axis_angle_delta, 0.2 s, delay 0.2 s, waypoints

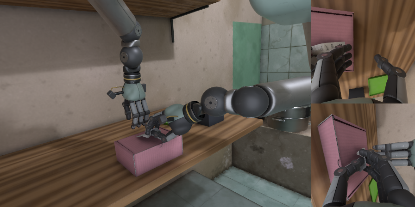R 429 4 107, 88 11 -47, 48 -14 87, 0, tips 0 -5 144, 23 0 145, 0 9 147, -23 0 145. L 546 -18 123, 16 -4 -99, 96 -23 17, 56, tips 0 38 145, 23 -36 146, 0 -36 147, -23 -36 146. Base. Camera 31 426 332, 65 -73 -22, -76 -65 -9

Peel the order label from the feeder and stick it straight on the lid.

right position: 0.0 0.0 0.0; rotation: 0.31 0.94 0.16 0.6; thumb: 0.0 0.6 -0.4; index: 0.0 0.0 0.0; middle: 0.0 -0.9 -0.4; ring: 0.0 0.0 0.0
left position: -2.2 0.3 -2.6; rotation: 0.30 0.95 0.06 0.5; gripper: 5.6; thumb: 0.0 0.0 -0.1; index: 0.0 0.0 0.0; middle: 0.0 0.0 0.0; ring: 0.0 0.0 0.0
base: 0.0 0.0 0.0
